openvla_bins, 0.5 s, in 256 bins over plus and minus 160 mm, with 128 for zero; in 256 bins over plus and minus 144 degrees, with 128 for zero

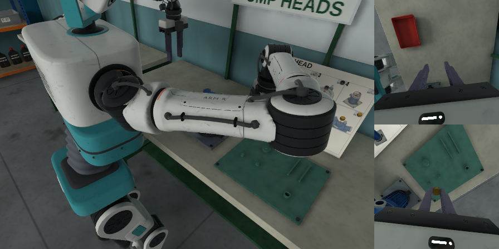R 228 28 733, 0 78 63, 1 63 -78, 25. L -58 -321 1046, -1 78 63, 71 -44 55, 52. Base. Camera 625, 1 -78 -63

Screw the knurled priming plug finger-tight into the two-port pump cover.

82 56 157 128 100 106 0 128 128 128 128 128 128 103 128 128 128
